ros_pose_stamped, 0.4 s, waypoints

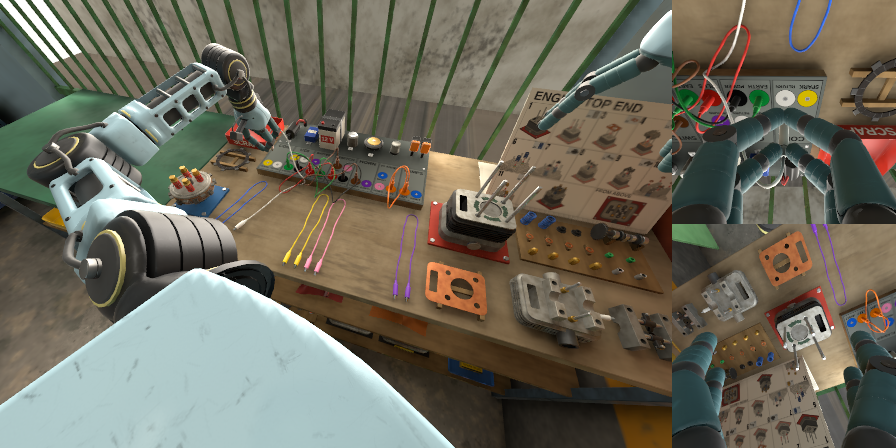R 548 -24 1176, 0 0 -100, 0 100 0, 112, tips 19 -66 131, 19 66 131, -19 66 131, -19 -66 131. L 400 597 948, 25 11 -96, -42 91 0, 0, tips 19 6 131, 19 -6 130, -19 -9 130, -19 9 130. Base. Head 43 54. Camera 107 53 1348, 43 40 -81, 68 -74 0
right_pose: {position: {x: 0.5475, y: -0.0245, z: 1.1761}, orientation: {x: 0.000, y: -1.000, z: 0.001, w: 0.001}}
right_gripper: {position: 0.1117}
right_thumb: {thumb_x: 0.0186, thumb_y: -0.0659, thumb_z: 0.1312}
right_index: {index_x: 0.0186, index_y: 0.0657, index_z: 0.1312}
right_middle: {middle_x: -0.0186, middle_y: 0.0657, middle_z: 0.1312}
right_ring: {ring_x: -0.0186, ring_y: -0.0657, ring_z: 0.1312}
left_pose: {position: {x: 0.4003, y: 0.5974, z: 0.9480}, orientation: {x: -0.216, y: 0.967, z: 0.028, w: 0.136}}
left_gripper: {position: 0.0000}
left_thumb: {thumb_x: 0.0186, thumb_y: 0.0059, thumb_z: 0.1308}
left_index: {index_x: 0.0186, index_y: -0.0062, index_z: 0.1304}
left_middle: {middle_x: -0.0186, middle_y: -0.0090, middle_z: 0.1304}
left_ring: {ring_x: -0.0186, ring_y: 0.0089, ring_z: 0.1305}
base: {forward: 0.0000, left: 0.0000, turn_left: 0.000}
head: {pan: 0.744, tilt: 0.938}

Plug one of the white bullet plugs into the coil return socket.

right_pose: {position: {x: 0.5477, y: -0.0246, z: 1.1762}, orientation: {x: 0.000, y: -1.000, z: 0.001, w: 0.001}}
left_pose: {position: {x: 0.4039, y: 0.5993, z: 0.9480}, orientation: {x: -0.218, y: 0.963, z: 0.032, w: 0.152}}
left_thumb: {thumb_x: 0.0186, thumb_y: 0.0018, thumb_z: 0.1284}
left_index: {index_x: 0.0186, index_y: 0.0011, index_z: 0.1274}
left_middle: {middle_x: -0.0186, middle_y: -0.0029, middle_z: 0.1281}
left_ring: {ring_x: -0.0186, ring_y: 0.0026, ring_z: 0.1273}
